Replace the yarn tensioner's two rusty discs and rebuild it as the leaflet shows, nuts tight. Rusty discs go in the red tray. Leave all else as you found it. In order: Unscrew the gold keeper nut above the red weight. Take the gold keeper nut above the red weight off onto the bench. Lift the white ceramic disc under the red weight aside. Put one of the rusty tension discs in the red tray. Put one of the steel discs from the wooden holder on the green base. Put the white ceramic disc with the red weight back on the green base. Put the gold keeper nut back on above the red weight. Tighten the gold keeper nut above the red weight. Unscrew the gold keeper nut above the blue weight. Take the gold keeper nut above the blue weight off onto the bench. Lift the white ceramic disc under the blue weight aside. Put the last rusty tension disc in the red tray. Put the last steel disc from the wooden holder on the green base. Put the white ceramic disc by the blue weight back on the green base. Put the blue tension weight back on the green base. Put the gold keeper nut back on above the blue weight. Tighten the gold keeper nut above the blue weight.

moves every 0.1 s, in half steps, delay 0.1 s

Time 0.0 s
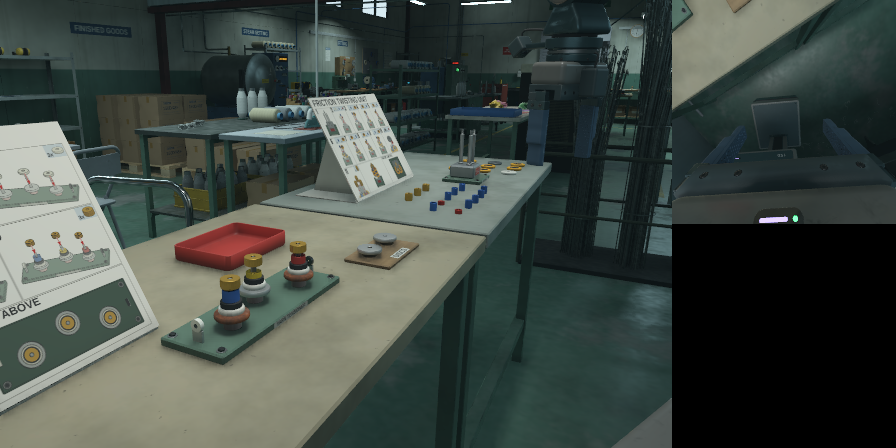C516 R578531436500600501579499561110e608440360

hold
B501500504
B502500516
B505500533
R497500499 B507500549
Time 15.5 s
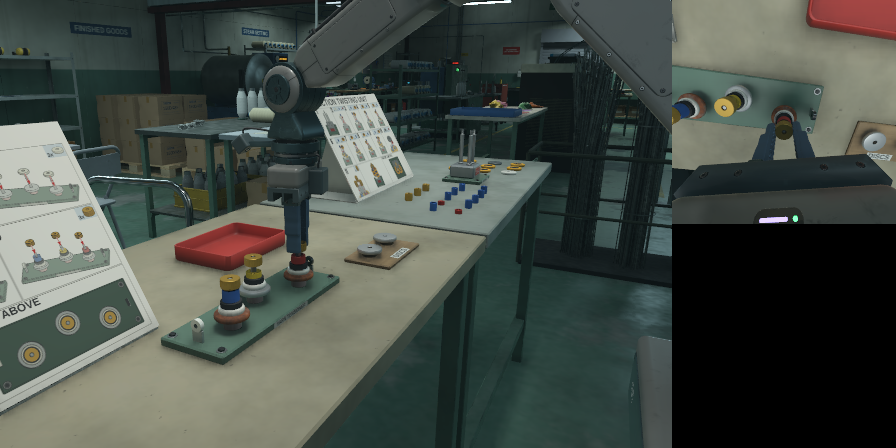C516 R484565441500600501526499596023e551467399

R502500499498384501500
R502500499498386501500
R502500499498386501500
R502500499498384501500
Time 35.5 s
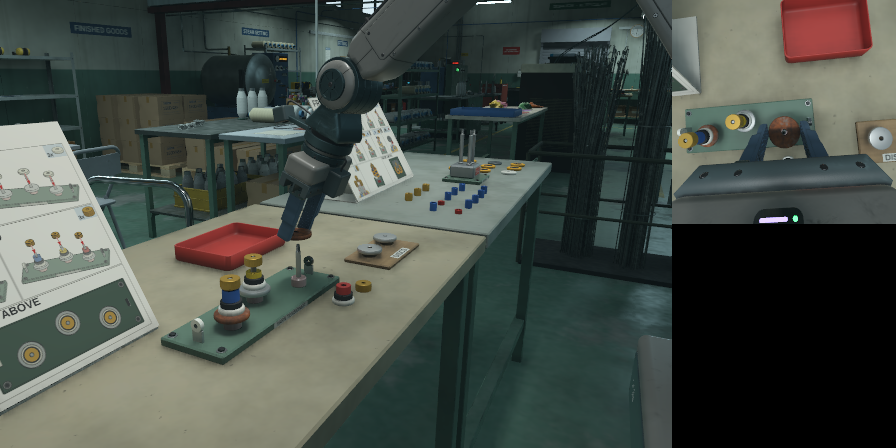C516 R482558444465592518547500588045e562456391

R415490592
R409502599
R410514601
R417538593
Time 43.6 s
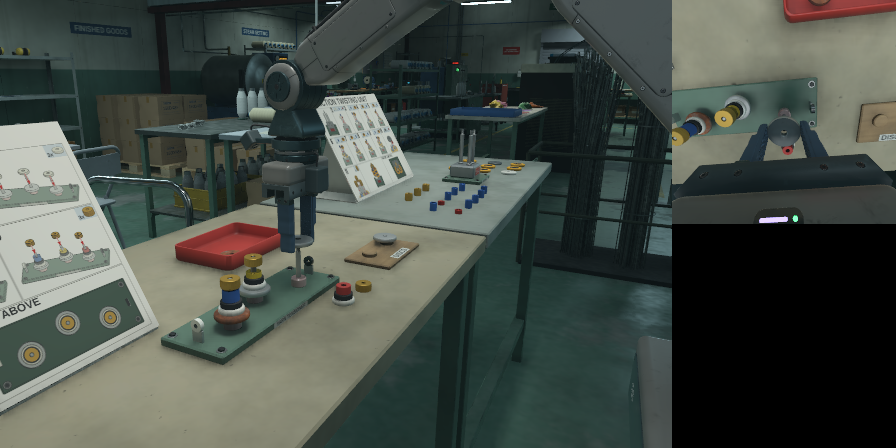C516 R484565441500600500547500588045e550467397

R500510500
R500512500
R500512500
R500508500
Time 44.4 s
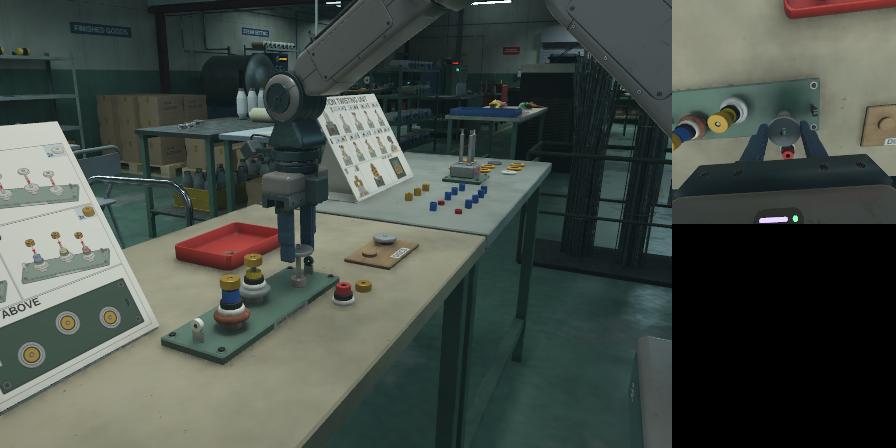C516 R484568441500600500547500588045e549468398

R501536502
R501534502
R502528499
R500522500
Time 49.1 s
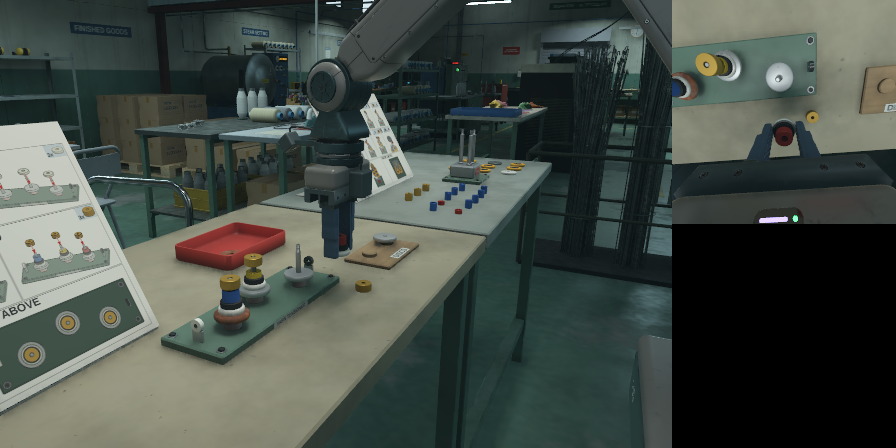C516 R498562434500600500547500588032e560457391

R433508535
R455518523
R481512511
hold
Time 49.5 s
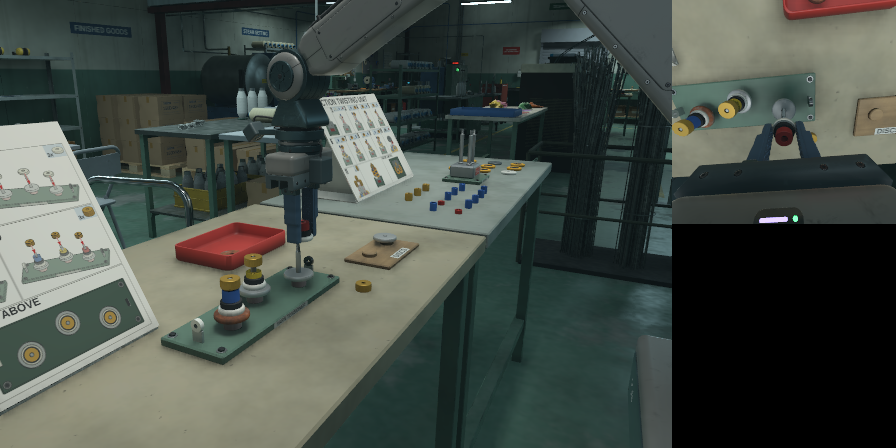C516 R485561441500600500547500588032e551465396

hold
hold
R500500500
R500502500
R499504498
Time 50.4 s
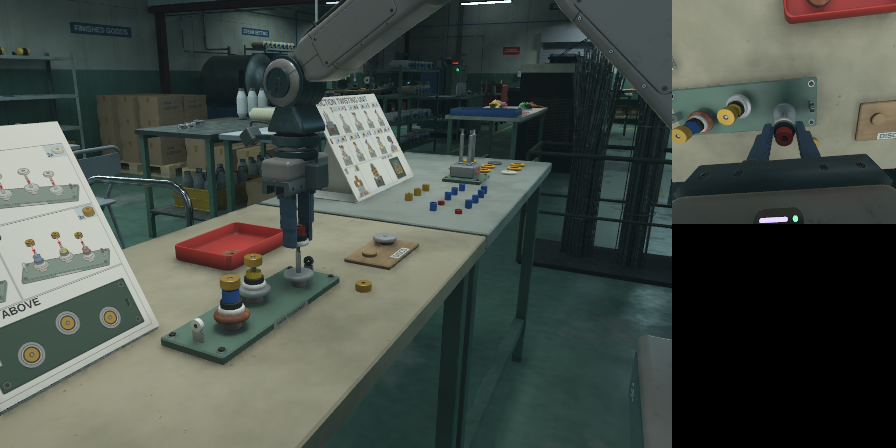C516 R484563441500600500547500588032e550466397

R500510500
R502512499
R502510499
hold
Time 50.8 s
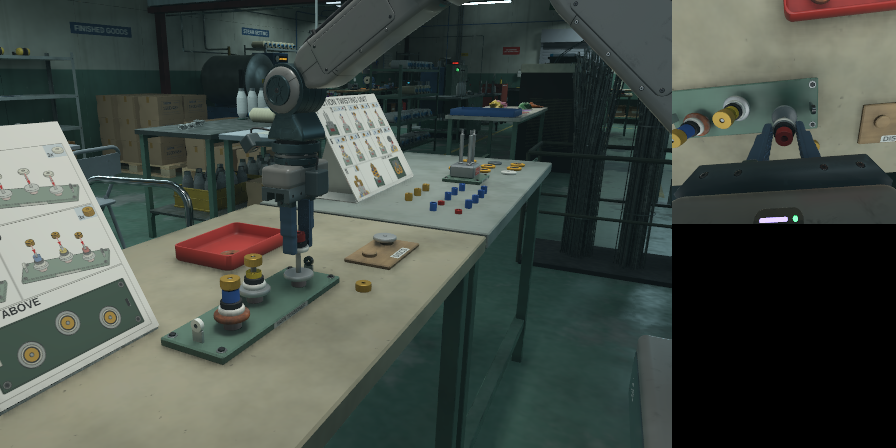C516 R484566441500600500547500588032e549467397

hold
hold
R500516500
R500534500
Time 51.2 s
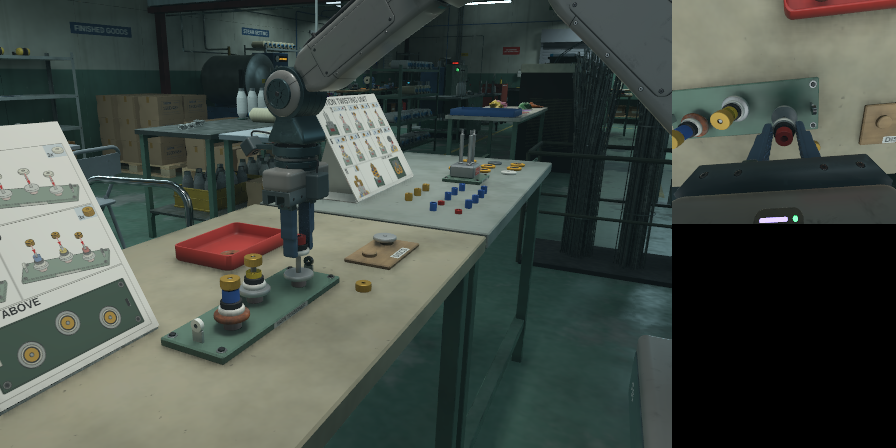C516 R484567441500600500547500588032e549467398

R501538502
R501530502
R500516500
hold
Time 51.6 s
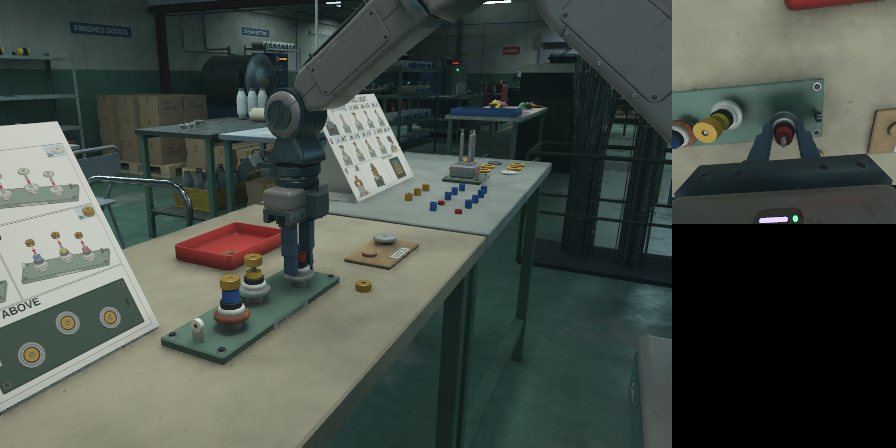C516 R485574441500600500547500588032e547470399

hold
R500500500500500500511
hold
hold
hold
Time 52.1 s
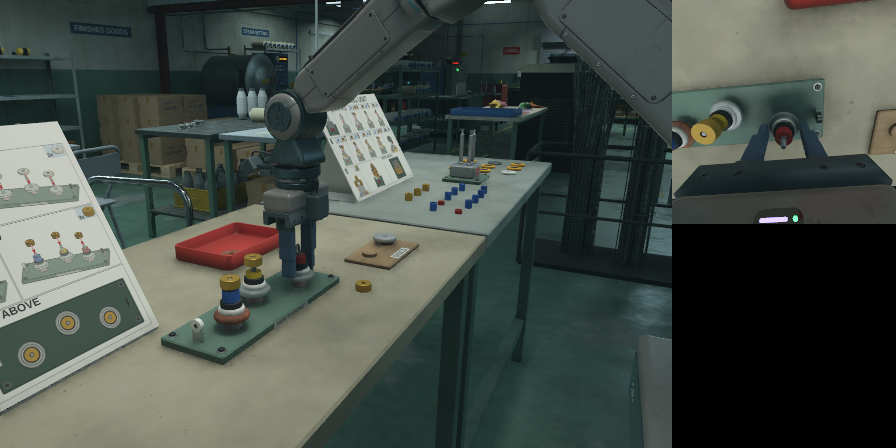C516 R484574441500600500547500588043e547470399

R500492500
R500476500
R500456500
R500438500
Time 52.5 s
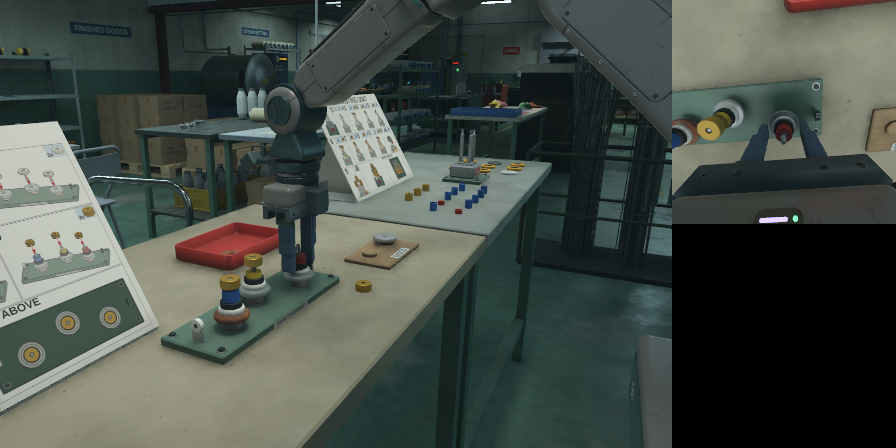C516 R484571441500600500547500588043e548469399

R512440501500482500492
R535456504500448500500
R558476506498420501500
R572490509498406501500
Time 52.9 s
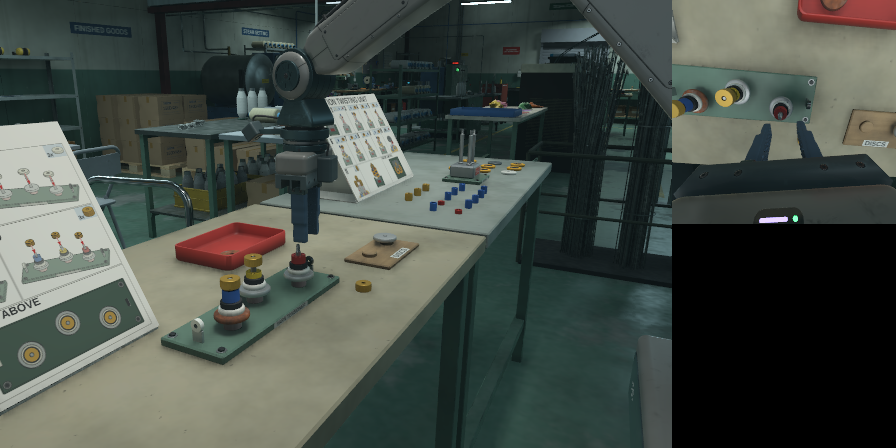C516 R488561441500600500531500595035e553464397

R575506510500400500500
R572522509500398500500
R561542507500398500500
R544560504500398500500e534514541
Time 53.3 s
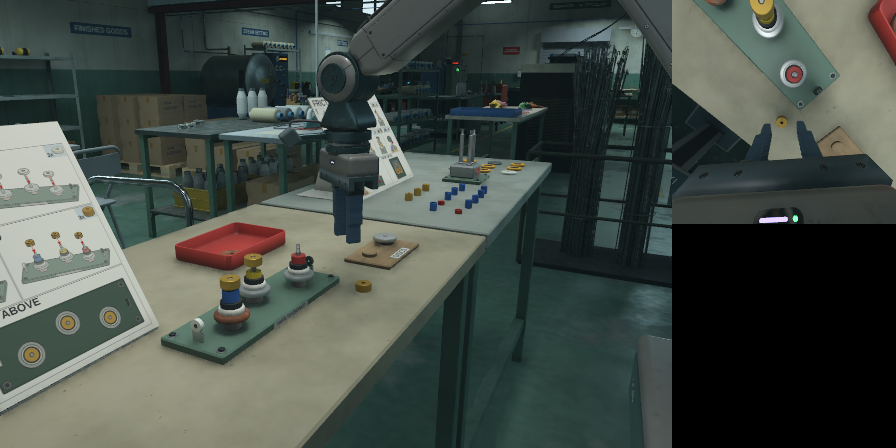C516 R505563444500600500452500588035e566459400

R525568502498412501500e519524546
R512560501498440501500e505526535
R504542498500468500500
hold
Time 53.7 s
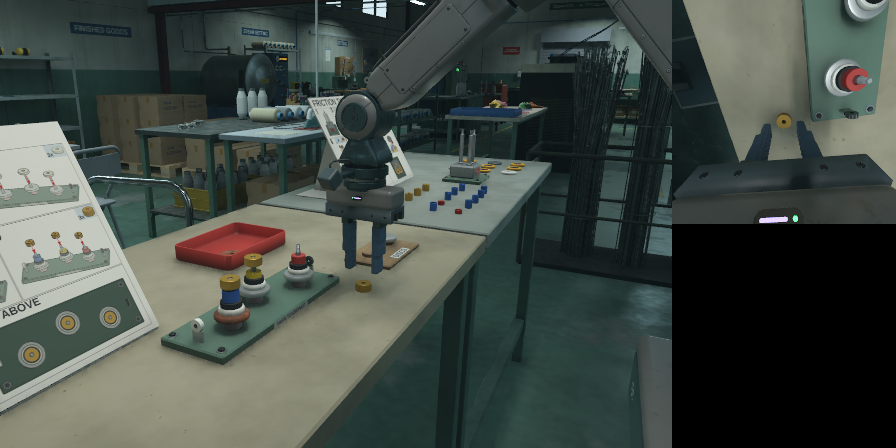C516 R510575444500600499414501552035e570463408

R500504500501498502500
hold
R500500500500500500500
R500510500
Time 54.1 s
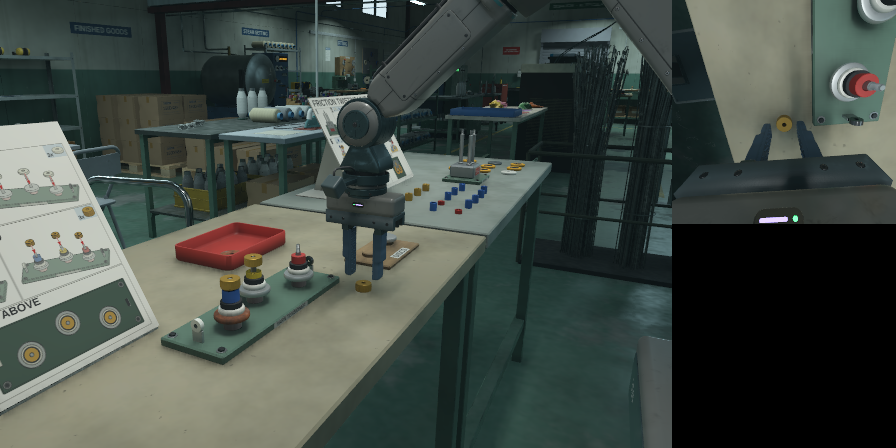C516 R510577444500600500412500547035e570464409

R501530502
R501534502
R500520500
hold
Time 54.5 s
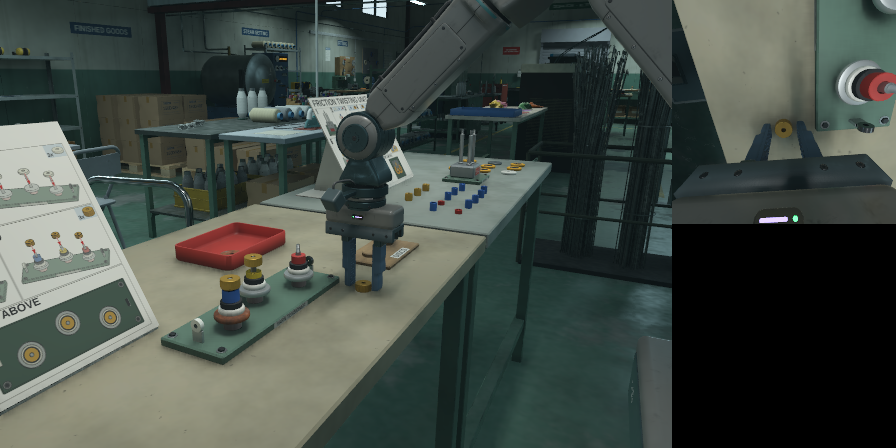C516 R510582444500600500412500547035e568467411

hold
R500500500500500500464
R500500500
hold
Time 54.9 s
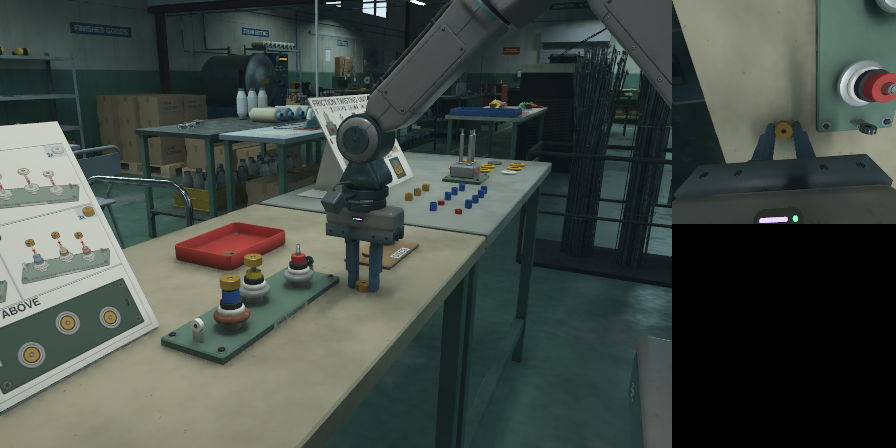C516 R510582444500600500412500547024e568467411

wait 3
R500488500
R500472500500494500500
R500446500500462500500
R497426499500426500500
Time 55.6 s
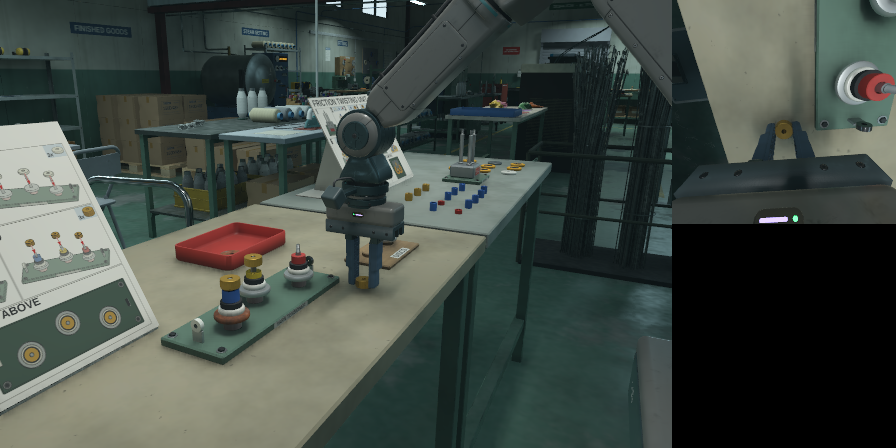C516 R510580444500600500411500545023e569466410

R487418500500408500500
R472422497500404500500
R449442495498402501500
R430464492498402501500
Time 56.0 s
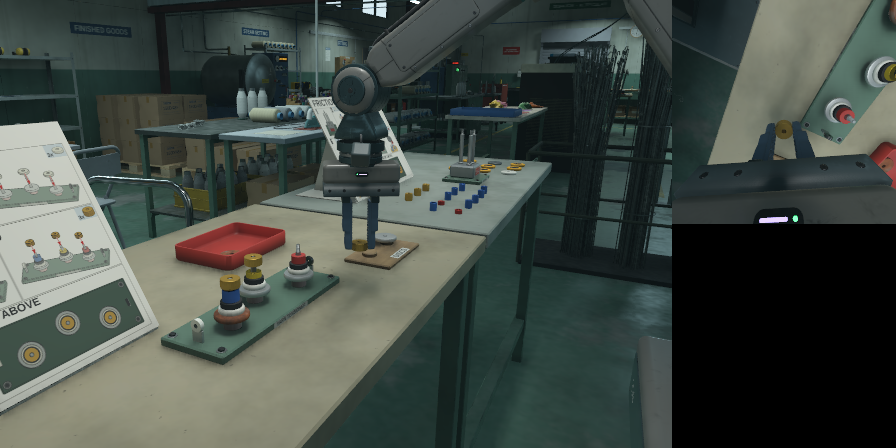C516 R507564444500600500401500486023e575462409

R417486492500404500500
R416500490501408502500
R431512490499434503500
R455520494501464502500
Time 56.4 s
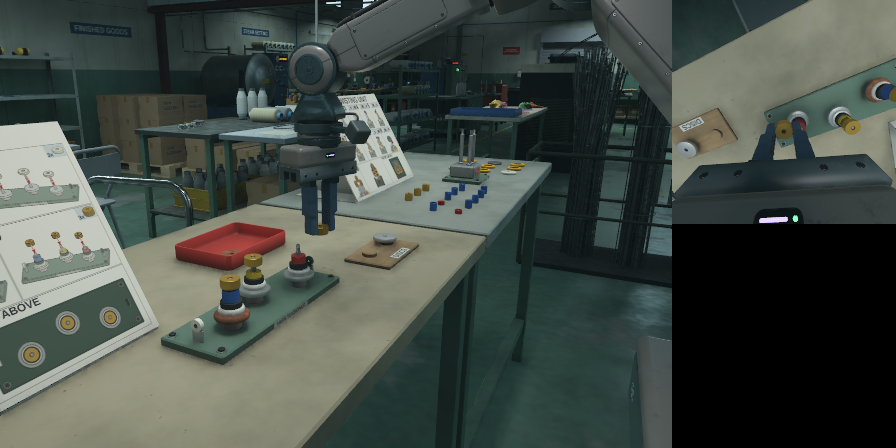C516 R491559442501600500434501425023e569470415

R477514497500486500500
R493504499500496500500
hold
hold
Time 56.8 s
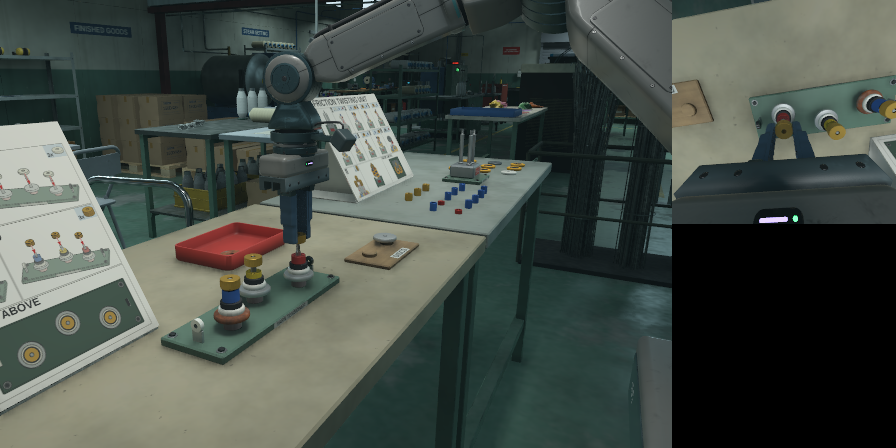C516 R484562441500600500448500415023e564475417

hold
R500502500
R502506499
R502508499
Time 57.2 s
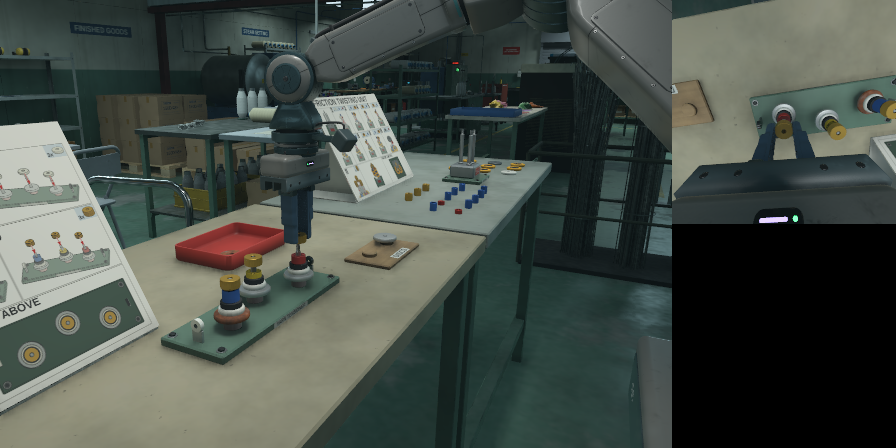C516 R485562441500600500448500415023e564475417

R501510502
R500512500
R500512500
R500508500
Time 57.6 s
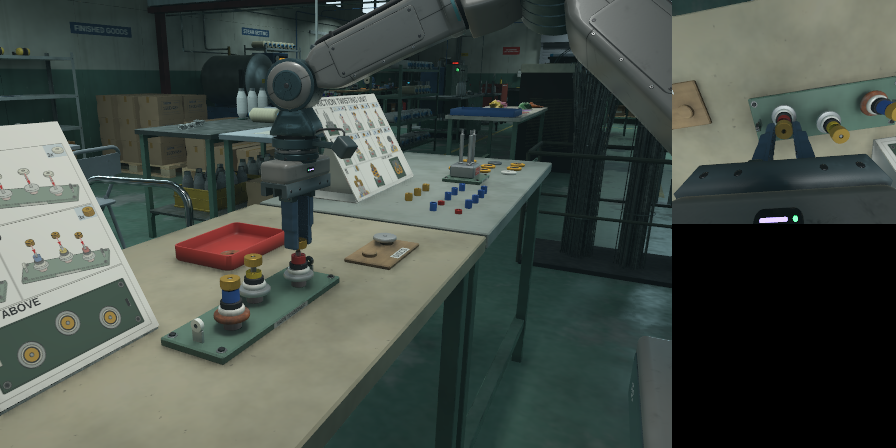C516 R484564441500600500447500415023e564476418

hold
hold
R502504499500546500500
R502504499500594500500
R502504499499616498500
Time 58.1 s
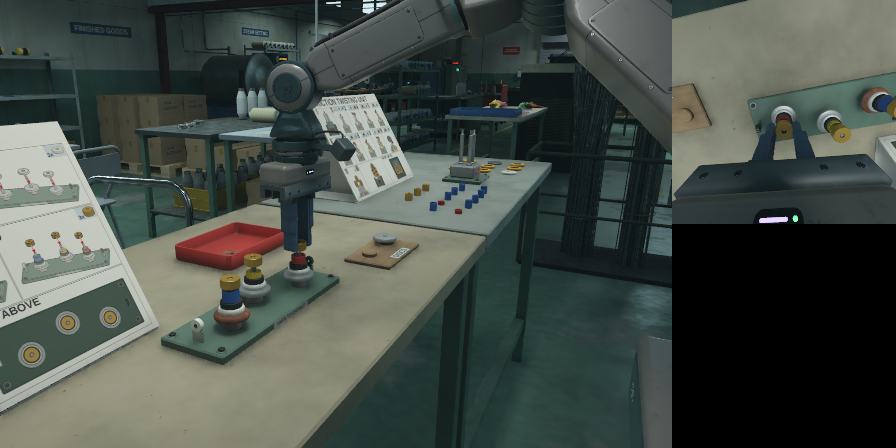C516 R484565441500600500445500417023e563475417

R502504499499616498500
R502504499499616498500
R503504501499618498500
R503504501499618498500
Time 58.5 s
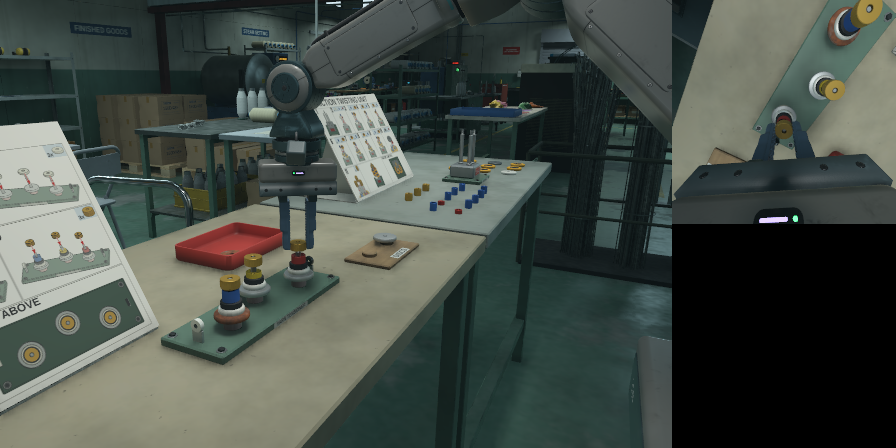C516 R484565441499600500400499495023e560471411

R501504502499616498500e481492478
R500504500499616498500
R500504500498618496500
R501504502498618496500
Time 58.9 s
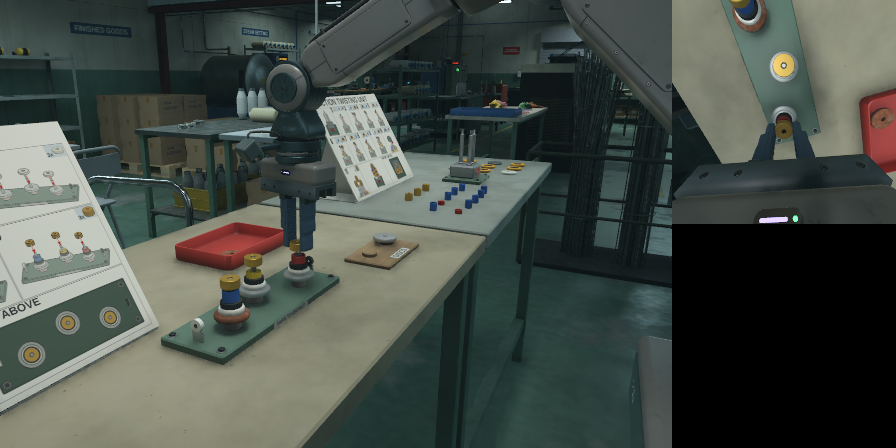C516 R484565441499600500430499572023e556469405

R501504502499618498500
R501504502499616498500
R501504502499616498500
R501504502499618498500
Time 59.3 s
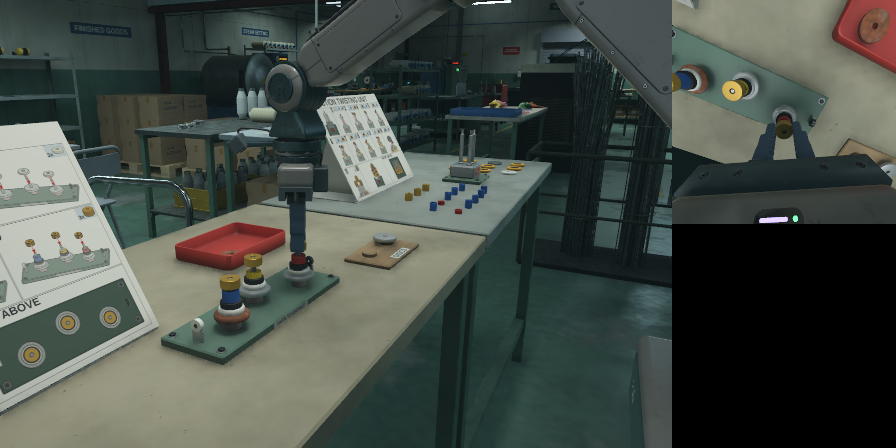C516 R484565441499600500498500600023e552467400

R501504502499618498500
R501504502499616498500
R501504502499616498500
R501504502499618498500
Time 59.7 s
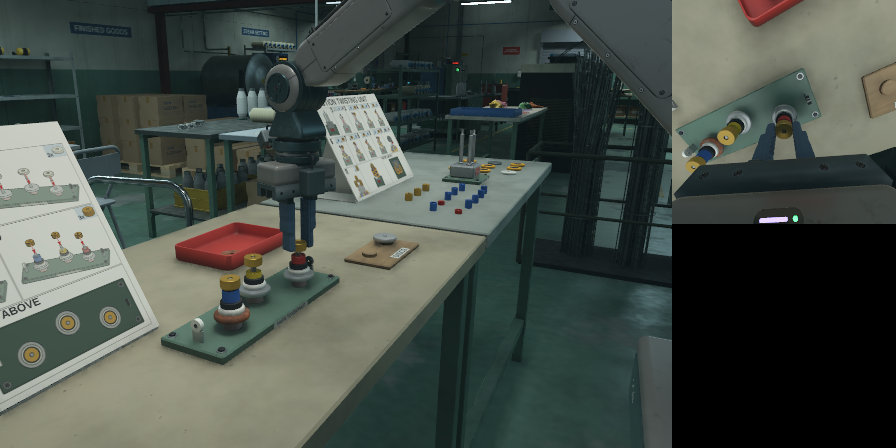C516 R484565441499600500581501559023e547467394

R501506502499618498500e481504482
R501506502499618498500
R501506502499618498500
R502506504501616497500
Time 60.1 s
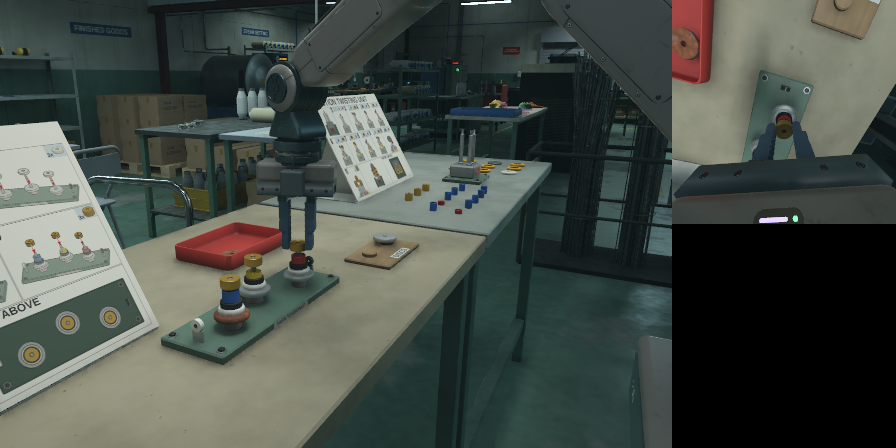C516 R484565441499600500598501478023e544467389

R502506504501616497500
R502506504499618498500
R502506504499618498500
R502504504501618497500
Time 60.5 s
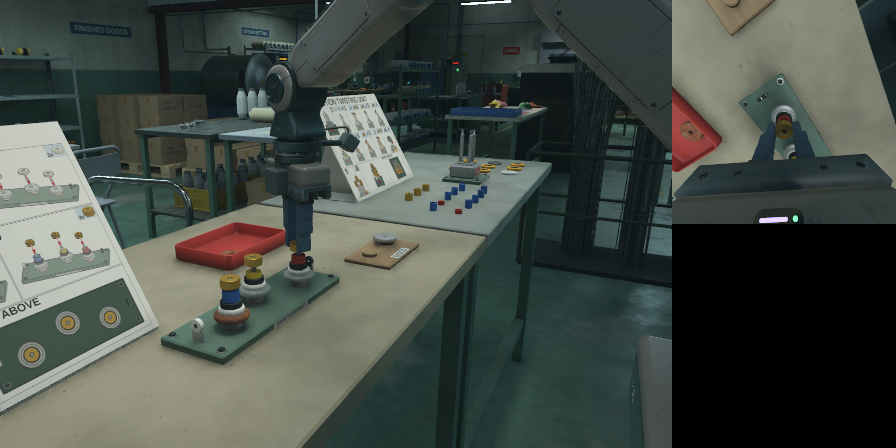C516 R484565441499600500548500412023e539468384

R502504504501616497500
R502504504499616498500
R502504504499612498500
R502504504499582498500
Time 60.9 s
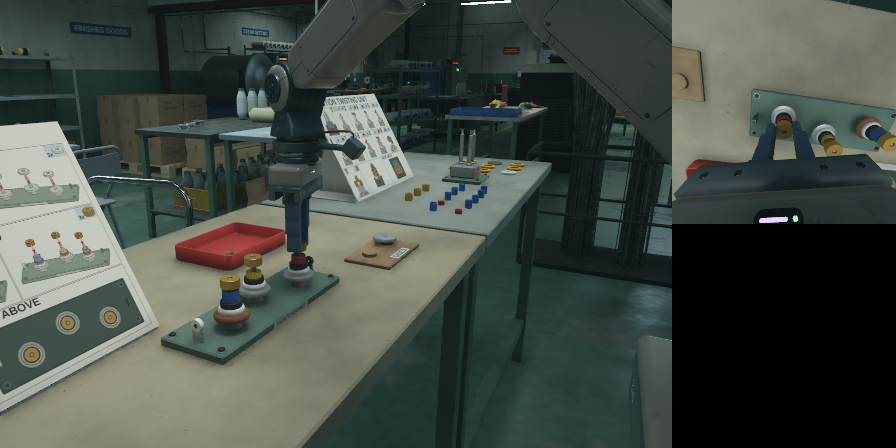C516 R484565441499600500465500406023e534470378

R502504504499546498510
R502504504500520500508
R500502500500506500500
hold
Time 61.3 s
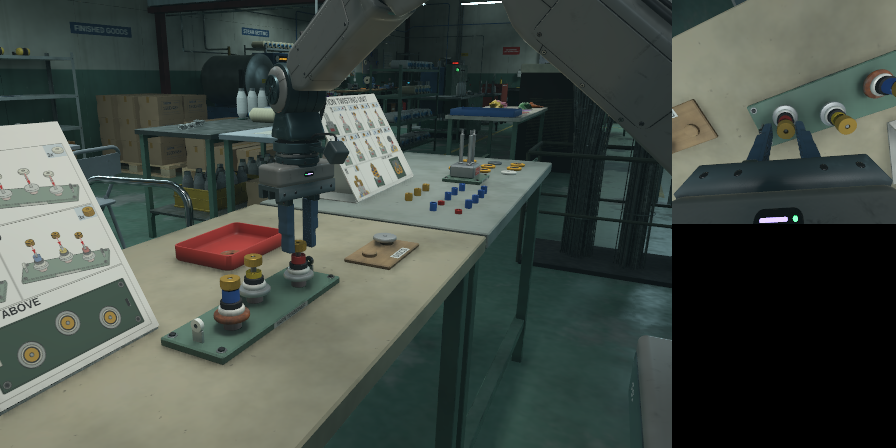C516 R485565442500600500431500428031e532472376

R499500498
R499502498
hold
hold
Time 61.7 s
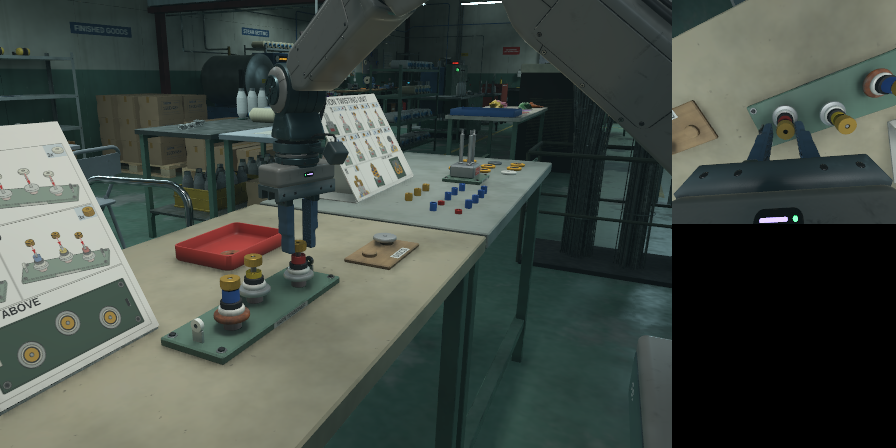C516 R485565441500600500431500428031e532472376

hold
R500498500500454500500
R500498500500406500500
R503498503500386500500
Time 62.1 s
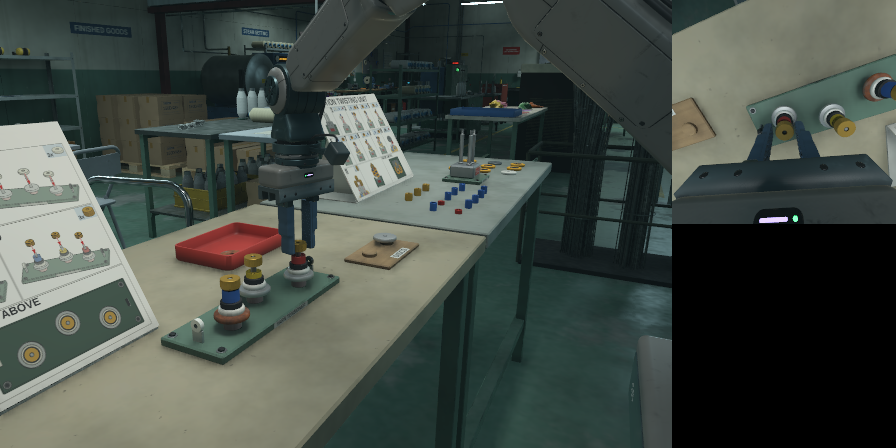C516 R484565441500600500440500420031e532472376

R503498501501384502500
R500498500499384503500
R500498500498386501500
R501500502500386500500
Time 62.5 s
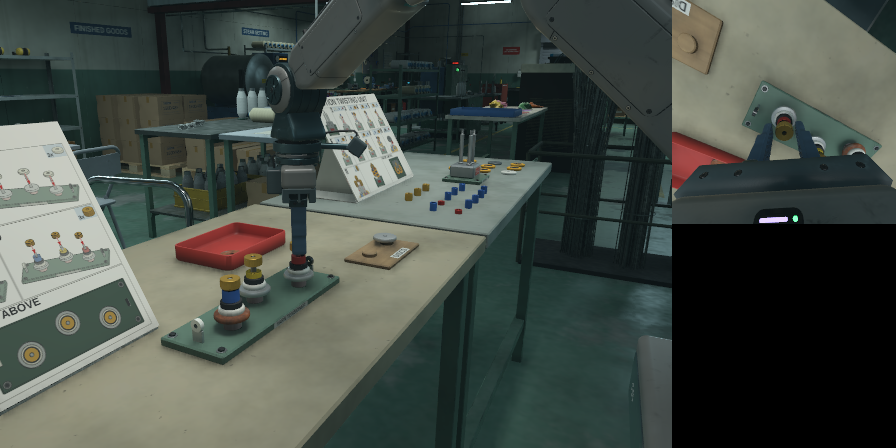C516 R485565441500600500521500402031e537469381

R500500500500384500500
R500500500500384500500
R500500500498386501500
R500500500498386501500
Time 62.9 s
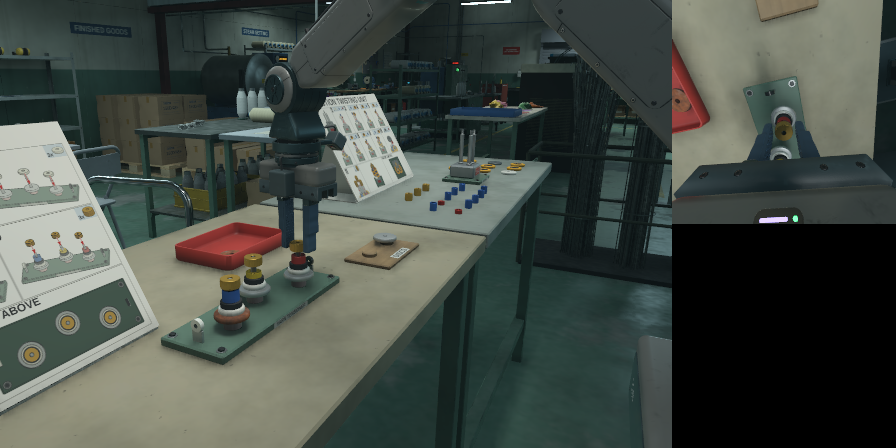C516 R485565441500600500587500451031e541467387

R500500500499384503500
R500500500499384503500
R502500499500386500500e525500530
R500500500500386500500
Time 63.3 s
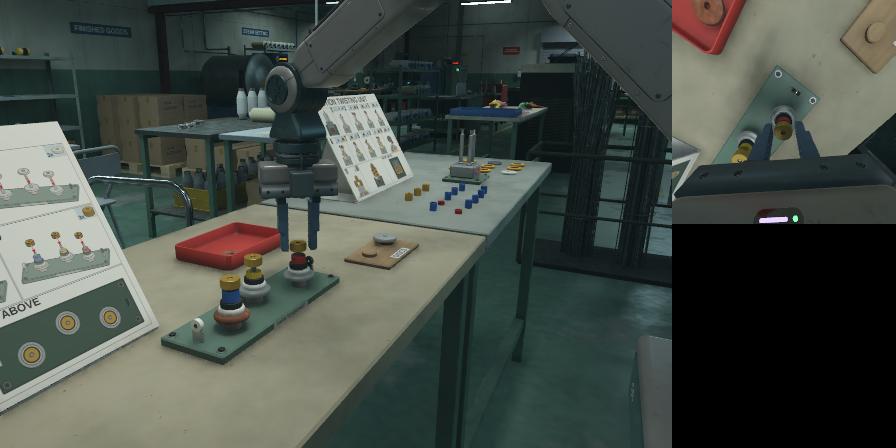C516 R485565441500600500594501534031e546467392

R500500500500384500500
R500500500500384500500
R502500499498384501500
R500500500498386501500
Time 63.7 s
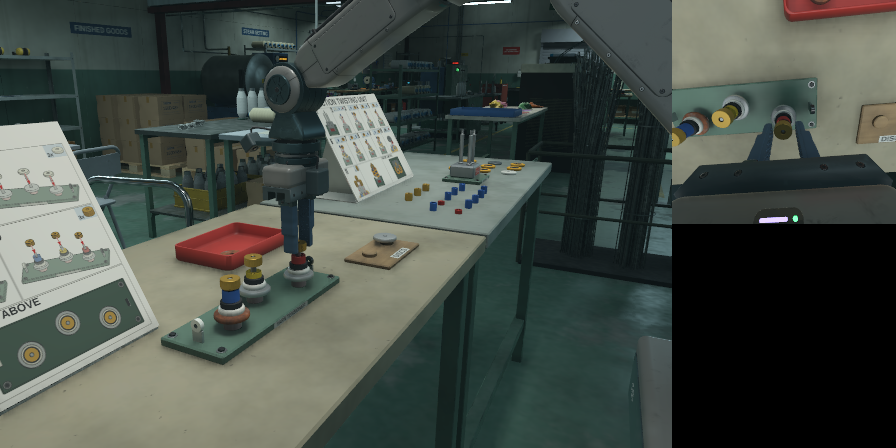C516 R485565441500600500536500593031e550467398

R500500500499386503500
R499500498501384502500
R500498500501384502500
R500500500500386500500
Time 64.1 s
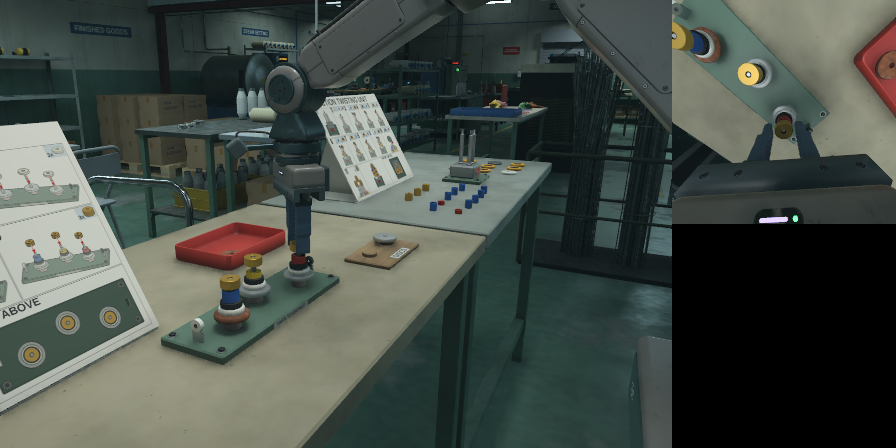C516 R485565441500600500454500589031e554468404

R500500500500386500500
R500500500498384501500
R500500500498384501500
R500500500501386502500
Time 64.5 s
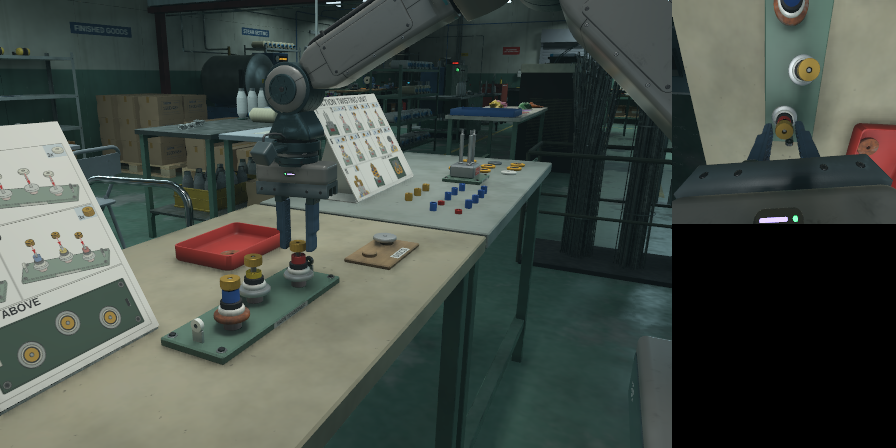C516 R485565441500600500403500523031e558471409

R500500500501386502500
R500500500498384501500
R500500500498390501500
R500500500501422502500
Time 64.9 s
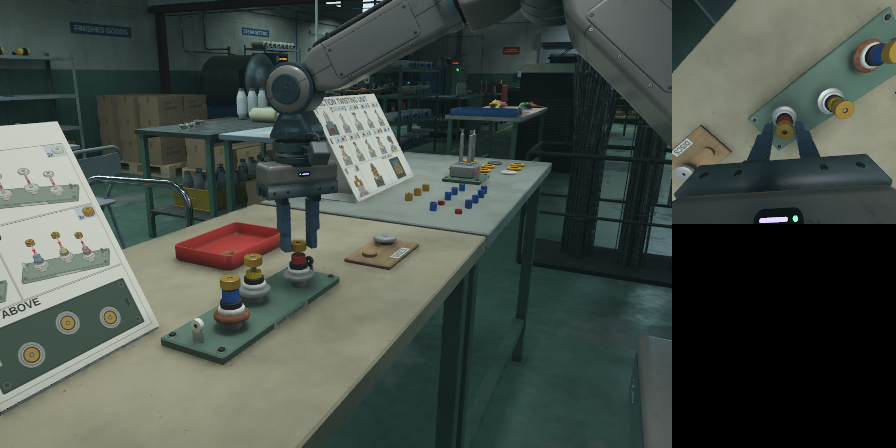C516 R485565441500600500418500442031e562474415

R500500500501456502468
R500500500500480500500
hold
hold
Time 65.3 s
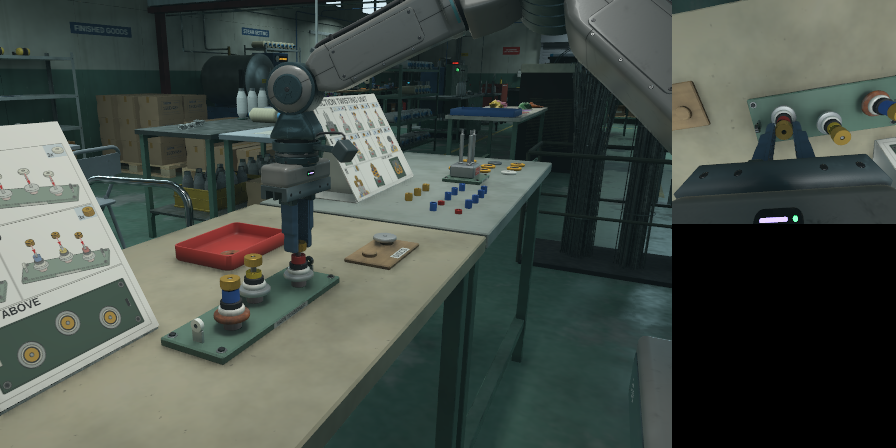C516 R485565441500600500448500415023e564476418

hold
hold
R501500502500548500500
R501500502499596498500e487486482
R501500502499616498500
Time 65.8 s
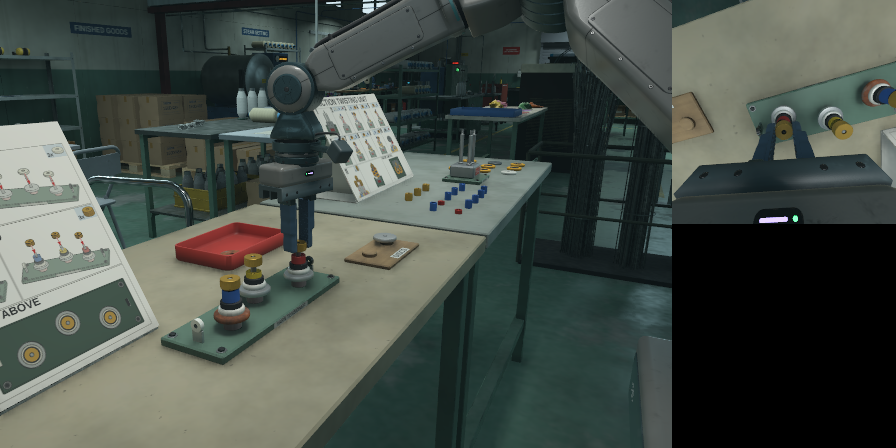C516 R484565441500600500430500429023e563475417

R503500501501616497500
R503500501501616497500
R503500501501616497500
R503500501501616497500
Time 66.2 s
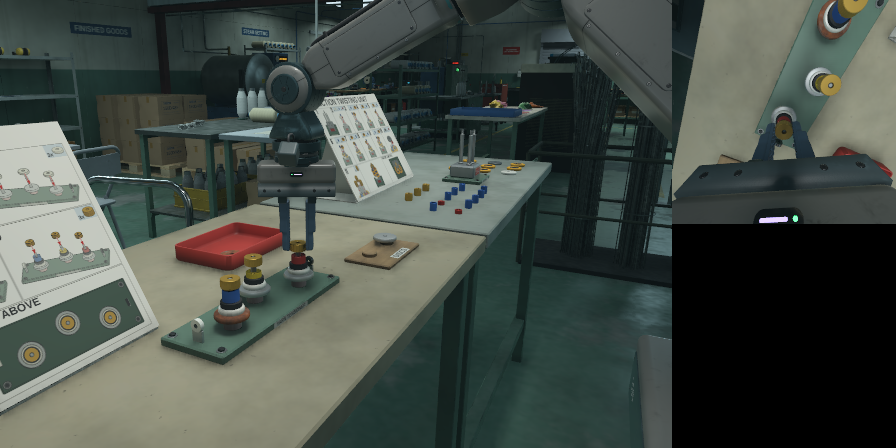C516 R484565441500600500400500506023e560471411

R503500501501616497500
R503500501501616497500
R503500501498616496500
R503500501498616496500
